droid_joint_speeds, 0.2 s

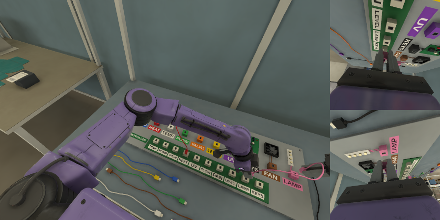R joints 84 55 77 58 -26 -88 -72, 578 -379 88, 0 50 -86, -100 -1 0, 15. L joints 89 4 72 81 -66 -49 -5, 464 -167 89, 0 -51 -86, 100 1 0, 15. Torso joints 736. Base. Camera 121 35 692, 61 30 -73, 45 -89 0

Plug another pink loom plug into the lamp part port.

[-0.13, -0.11, -0.02, -0.17, 0.03, 0.09, -0.15, 1.00, -0.11, -0.04, -0.06, -0.11, -0.04, 0.09, -0.11, 1.00, 0.000, 0.000, 0.000, 0.00]
